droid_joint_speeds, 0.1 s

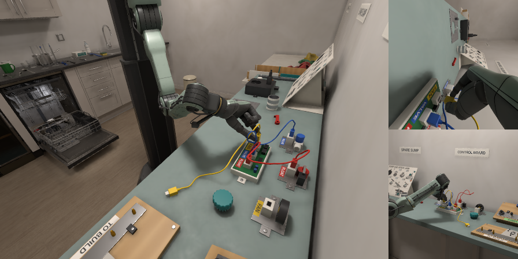R joints 8 24 99 58 -96 -120, 686 107 85, 71 32 -62, -41 91 0, 6, tips 21 39 149, 21 73 150, 9 54 75, -13 52 67. Torso joints 612. Base. Camera 1008 -336 459, -72 42 -56, 54 84 -6

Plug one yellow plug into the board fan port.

[0.02, 0.04, -0.14, 0.07, -0.03, -0.22, 1.00, 0.000, 0.000, 0.000, 0.000, 0.000, 0.000, 0.000, 0.000, 0.000, 0.000, 0.000, 0.000, 0.000, 0.000, 0.000, 0.00]
